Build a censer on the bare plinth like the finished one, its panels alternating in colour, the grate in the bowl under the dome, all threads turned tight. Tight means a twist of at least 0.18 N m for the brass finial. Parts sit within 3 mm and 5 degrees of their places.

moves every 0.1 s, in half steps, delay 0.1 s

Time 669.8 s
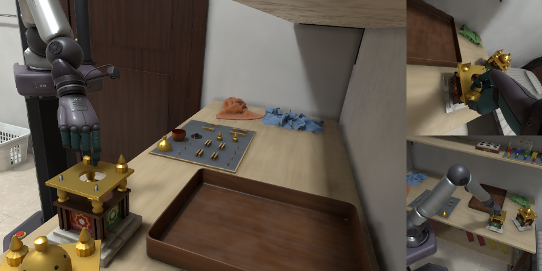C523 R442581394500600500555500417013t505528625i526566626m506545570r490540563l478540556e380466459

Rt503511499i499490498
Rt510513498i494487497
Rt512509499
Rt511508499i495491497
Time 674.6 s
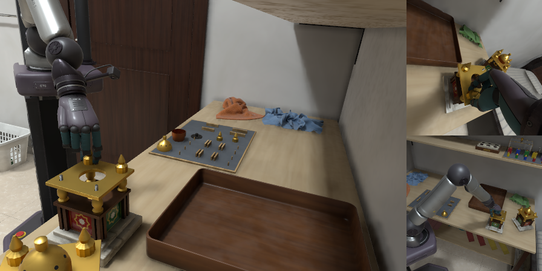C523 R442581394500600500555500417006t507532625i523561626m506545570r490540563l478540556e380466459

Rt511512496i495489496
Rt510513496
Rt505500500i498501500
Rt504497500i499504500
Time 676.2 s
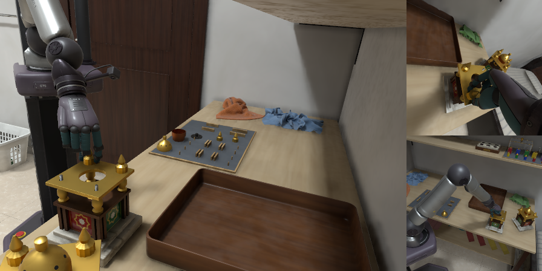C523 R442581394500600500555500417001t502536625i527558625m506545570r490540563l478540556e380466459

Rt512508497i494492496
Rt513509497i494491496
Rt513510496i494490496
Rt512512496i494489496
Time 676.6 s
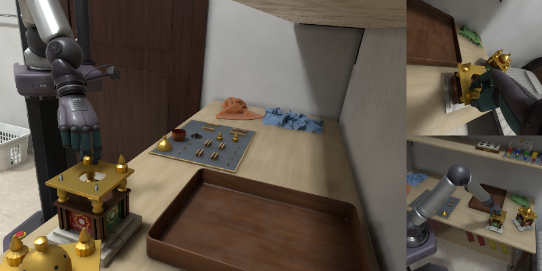C523 R442582394500600500555500417006t507532624i523561626m506545570r490540563l478540556e380466459

Rt511513496
hold
Rt506498500i499503500
Rt505495500i499506500
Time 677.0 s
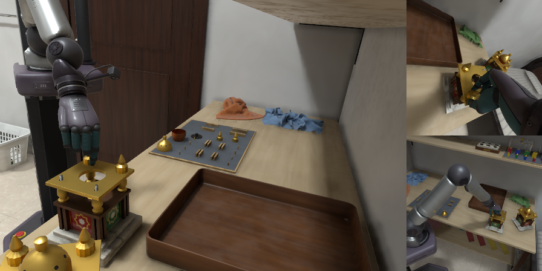C523 R443582394500600500555500417009t512530624i515563626m506545570r490540563l478540556e380466459

Rt503495500
Rt495497500i505503500
Rt487502500i511498500
Rt484506500i515494500
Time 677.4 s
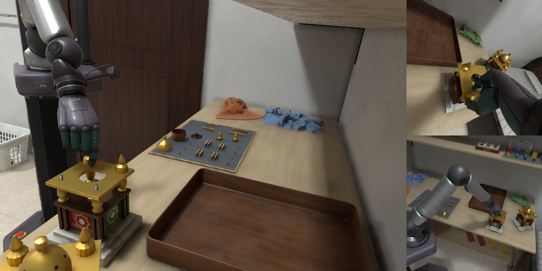C523 R442581394500600500555500417017t514525624i518568626m506545570r490540563l478540556e380466459

Rt488508500i511492500
Rt497510500i503491499
Rt506512499i496489498
Rt510513498i493487496
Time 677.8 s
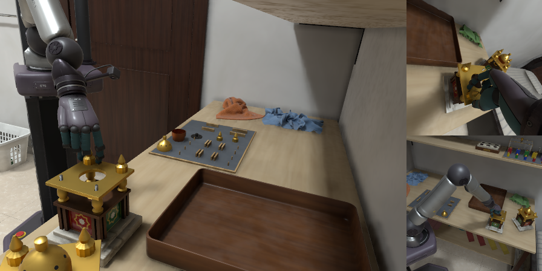C523 R442581394500600500555500417005t500532625i530561626m506545570r490540563l478540556e380466459

Rt511508499i495491497
Rt511507499
Rt511507499i495492497
Rt512507498i494492497
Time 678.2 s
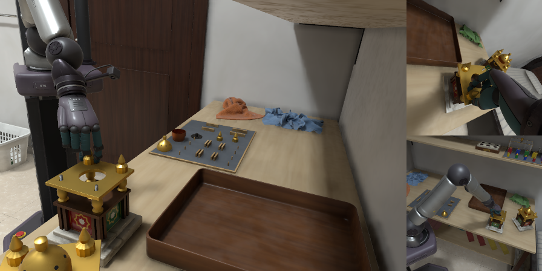C523 R442581394500600500555500417001t503535624i527558625m506545570r490540563l478540556e380466459

Rt513508497i493492496
Rt514509497i493492496
Rt514510497i494491496
Rt513512497i495490497
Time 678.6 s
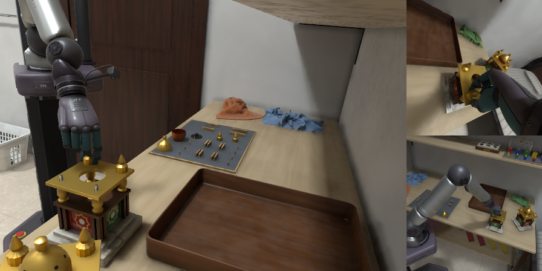C523 R443582394500600500555500417007t507532624i520562625m506545570r490540563l478540556e380466459

R496498501500502500500t513513497
Rt510498500i497502500
R496498501t509495500i498505500
R496498501t507495500i498505500
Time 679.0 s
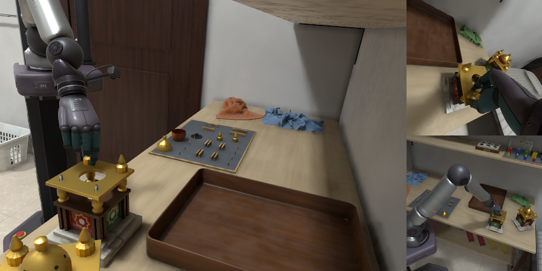C523 R443581394500600500555500417011t512529625i516564626m506545570r490540563l478540556e380466459

Rt499497500i503503500
Rt490500500i509500500
Rt485505500i514496500
Rt485508500i513493500
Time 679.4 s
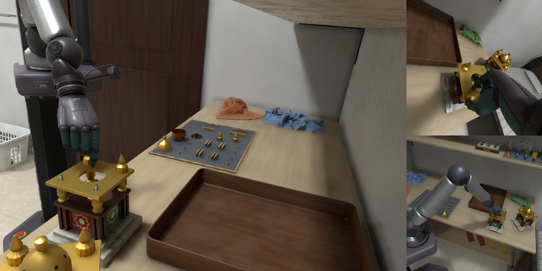C523 R442581394500600500555500416016t513525625i518568626m506545570r490540563l478540556e380466459

Rt493509500i507492499
Rt503511499i499490498
Rt510513499i494487497
Rt512509499i494490497
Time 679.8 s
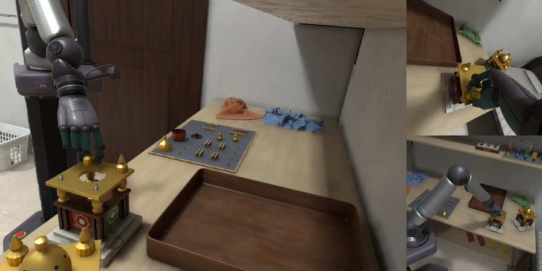C523 R442581394500600500555500416002t501535625i529558625m506545570r490540563l478540556e380466459

hold
Rt511508499i494492497
Rt512508498i494492497
Rt513509497i493492496
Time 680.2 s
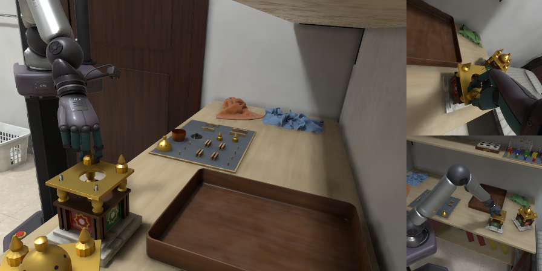C523 R442581395500600500555500416003t502534625i526558625m506545570r490540563l478540556e380466459

Rt513510496i494492496
Rt513511496i494492496
Rt513512497i495491497
hold
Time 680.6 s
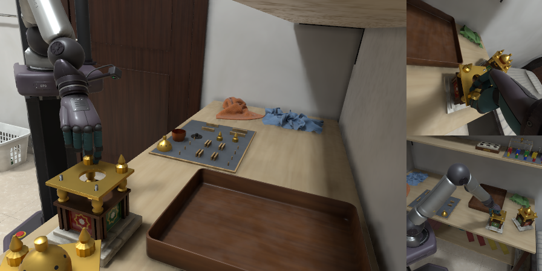C523 R443582395500600500555500417008t510530624i519561625m506545570r490540563l478540556e381466459

Rt507513497i498490497
Rt505508498i498494498
R489498495500502500500t506499500i498502500
Rt506495500i498506500
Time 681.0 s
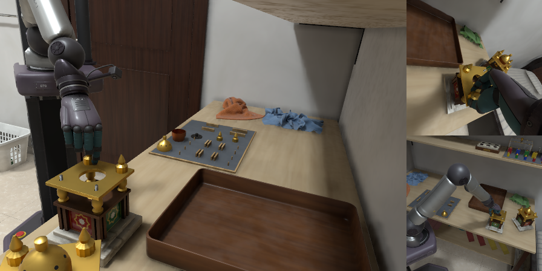C523 R443581395500600500555500417010t512530625i516563626m506545570r490540563l478540556e380466459

Rt503496500i499505500
hold
Rt499499500
Ri500501500
Ri500499500
